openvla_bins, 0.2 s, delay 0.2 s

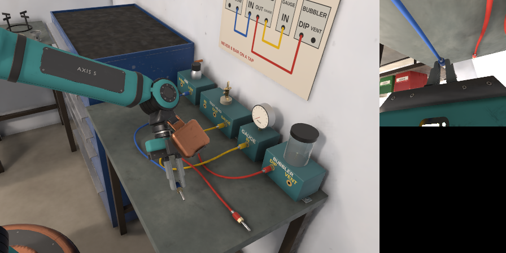R -30 143 729, 22 97 -6, 93 -19 32, 14. Camera 606, 4 -80 -59

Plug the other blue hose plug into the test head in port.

114 109 146 129 97 105 1
